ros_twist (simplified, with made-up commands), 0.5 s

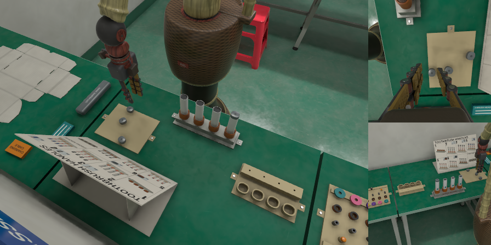R 517 -36 134, -1 1 -100, 100 5 -1, 34. Base. Camera 895 424 787, -47 -29 -84, -50 86 -2

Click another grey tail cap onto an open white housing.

twist: {linear: {x: 0.015, y: -0.070, z: -0.122}, angular: {x: 0.00, y: 0.00, z: 0.00}}
gripper: {position: 0.034}
cmd_vel: {linear: {x: 0.000, y: 0.000}, angular: {z: 0.000}}
